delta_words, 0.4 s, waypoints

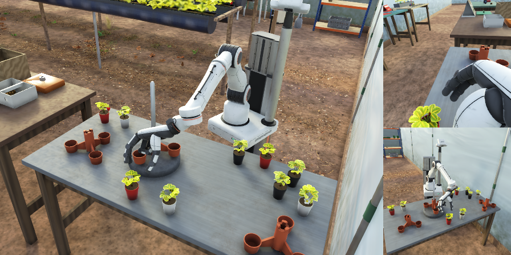R -181 823 1024, -31 80 -51, -85 0 52, 80, tips 21 15 177, 34 117 178, 9 117 178, -14 57 94, -30 55 84. Base. Camera 967, 2 53 85, 100 -4 0

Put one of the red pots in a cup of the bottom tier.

R left 20 down 67 near 33 tipaway 0 close 11t500506500i500494500m500494500r500501500l500501499 B500500500
